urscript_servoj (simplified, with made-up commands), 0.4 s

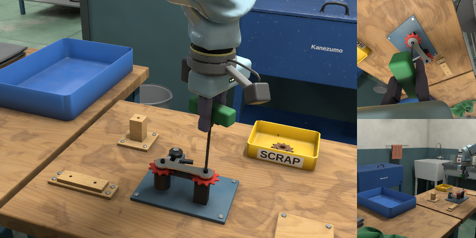R joints 49 32 22 84 -34 78 -115, 511 -312 972, 0 0 -100, -93 37 0, 21. Torso joints 425. Camera -14 -439 1272, 83 27 -48, 33 -94 4
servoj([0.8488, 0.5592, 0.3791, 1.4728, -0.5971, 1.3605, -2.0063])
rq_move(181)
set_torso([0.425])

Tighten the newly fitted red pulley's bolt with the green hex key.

servoj([0.7852, 0.5517, 0.2948, 1.4780, -0.5440, 1.3467, -1.5519])
rq_move(255)
